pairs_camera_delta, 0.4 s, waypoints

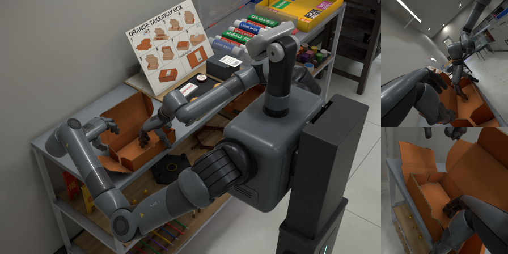R -136 66 1753, 12 79 60, -96 -8 28, 85, tips 17 -10 123, 28 95 125, 6 88 124, -16 88 121. L -281 42 1585, 29 39 87, -47 85 -23, 50, tips 17 -13 124, 27 -80 124, 6 -80 125, -16 -80 121. Base. Camera 2002, -2 -76 -65

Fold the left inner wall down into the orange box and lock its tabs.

R: position x=+3 y=+8 z=+8 rotation rx=-0.7 ry=+1.6 rz=-1.6 grip=-15 thumb thumb_x=+0 thumb_y=+3 thumb_z=+1 index index_x=+0 index_y=-3 index_z=+0 middle middle_x=+0 middle_y=-2 middle_z=+1 ring ring_x=+0 ring_y=-3 ring_z=+0 | L: position x=-21 y=+37 z=-11 rotation rx=+2.3 ry=-2.5 rz=-3.9 grip=-20 thumb thumb_x=+0 thumb_y=-12 thumb_z=+0 index index_x=-1 index_y=+12 index_z=+0 middle middle_x=+0 middle_y=+12 middle_z=+0 ring ring_x=+1 ring_y=+12 ring_z=+0 | base forward=+0 left=+0 turn_left=+0.0
